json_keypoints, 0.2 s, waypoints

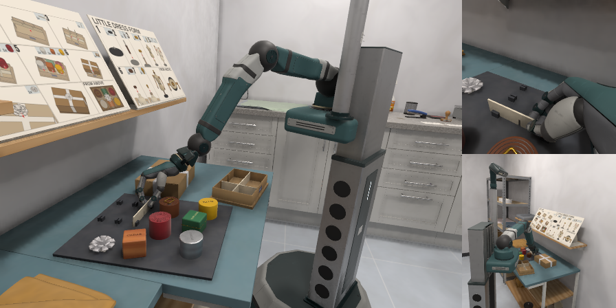R 264 698 37, -28 48 -83, 79 60 8, 0, tips 16 40 124, 23 52 122, 6 52 120. Base. Camera -408 1115 439, 62 -72 -30, -74 -67 6
{"arm": {"points": [297.1, 640.7, 136.6, 256.0, 692.1, 35.7, 271.8, 704.2, 37.4], "thumb": [16.3, 39.9, 124.2], "index": [22.5, 52.1, 122.2], "middle": [5.8, 51.6, 120.3]}, "base": [0.0, 0.0, 0.000]}

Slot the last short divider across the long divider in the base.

{"arm": {"points": [296.8, 639.9, 149.4, 256.0, 691.4, 48.4, 271.9, 703.4, 50.1], "thumb": [17.6, 56.9, 117.0], "index": [20.8, 42.7, 117.5], "middle": [5.1, 42.8, 114.6]}}
